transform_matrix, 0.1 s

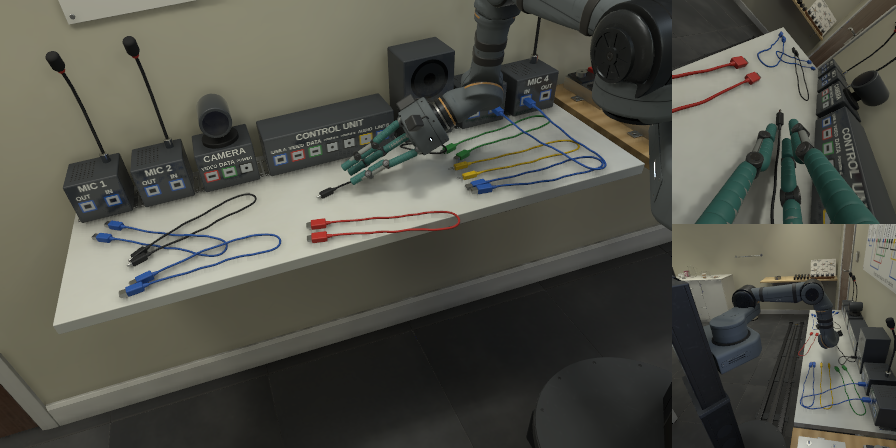R 655 -56 807, 76 47 -46, 38 25 89, 24. Base. Camera 268 745 1389, 38 -68 -63, -91 -40 -11
matrix: -0.528 0.383 0.758 0.655 0.849 0.251 0.465 -0.056 -0.012 0.889 -0.457 0.807; gripper: 0.024
base: 0.000 0.000 0.000

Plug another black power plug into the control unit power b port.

matrix: -0.558 0.374 0.741 0.661 0.830 0.264 0.492 -0.053 -0.012 0.889 -0.457 0.805
